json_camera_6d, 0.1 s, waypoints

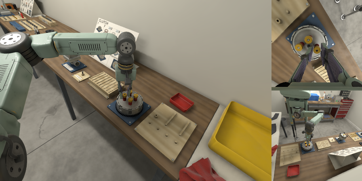R -53 12 647, -8 74 66, -98 6 -19, 25. Base. Camera 547, 8 -75 -66
{"arm": {"position": [-0.053, 0.012, 0.647], "rotation": [0.179, 0.665, -0.725, -0.981, 0.062, -0.185], "gripper": 0.025}, "base": [0.000, 0.000, 0.000]}

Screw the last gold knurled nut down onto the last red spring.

{"arm": {"position": [-0.054, 0.012, 0.648], "rotation": [0.915, 0.314, -0.254, -0.398, 0.584, -0.707], "gripper": 0.025}, "base": [0.000, -0.001, 0.000]}
